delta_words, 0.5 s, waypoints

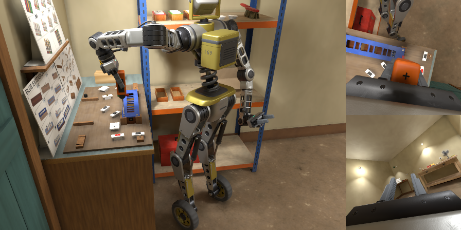R 531 723 1310, 43 -49 -76, -78 22 -59, 40. L -234 442 1140, 37 93 6, 16 0 -99, 42. Base. Camera 1504, 0 47 88, 100 1 0

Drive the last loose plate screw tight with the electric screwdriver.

R right 0 L left 2 up 14 away 13 tipaway 0 close 10 B500500500
